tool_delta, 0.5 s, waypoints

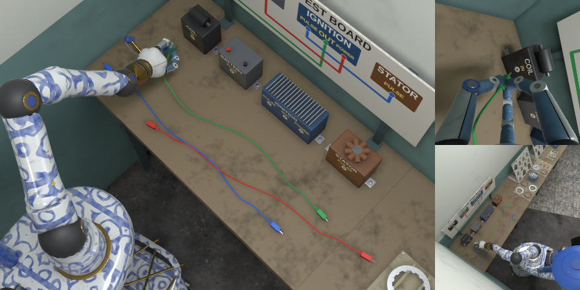R -212 1464 917, 39 56 73, 90 -41 -17, 6, tips 0 -14 146, 4 2 141, -13 7 146. Camera 1550, -4 92 38, 100 5 0

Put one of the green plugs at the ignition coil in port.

R497513536474488517494t500507496i500501500m507491495
